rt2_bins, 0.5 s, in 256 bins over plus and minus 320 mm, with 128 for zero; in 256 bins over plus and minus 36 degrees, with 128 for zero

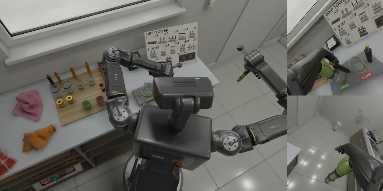R 489 -373 1134, -1 1 -100, 58 -82 -1, 96, tips 15 -12 123, 21 106 124, 4 106 125, -13 107 122, -28 104 102. L 478 132 980, 2 1 -100, -77 -64 -2, 14, tips 14 -30 124, 24 -60 126, 6 -59 125, -10 -43 56, -22 -42 51. Base. Camera -262 68 1941, 51 10 -85, 23 -97 3

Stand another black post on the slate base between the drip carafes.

0 128 128 128 128 128 128 0 128 128 128 128 128 128 128 128 128 128 128 128 128 128 128 128 128 123 125 123 128 254 128 128 128 128 128 128 128 128 128 128 128 128 128 128 128 128 128 128
